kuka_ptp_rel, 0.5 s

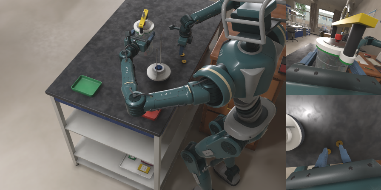R joints 91 35 -106 98 -94 71 39, 479 -134 65, 7 4 -100, 42 -91 0, 36. L joints 80 56 -85 96 -1 32 -96, 548 102 307, 32 -95 1, -95 -32 0, 89. Torso joints 397. Base. Camera -423 1081 1415, 47 -46 -76, -72 -69 -3

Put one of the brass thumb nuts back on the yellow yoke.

R: PTP_REL {A1 -0.67, A2 -0.51, A3 -0.04, A4 -5.37, A5 3.42, A6 2.76, A7 -5.58}
L: PTP_REL {A1 -4.62, A2 0.85, A3 2.09, A4 13.31, A5 -0.76, A6 -12.20, A7 -2.22}
L: GRIP(80.0)
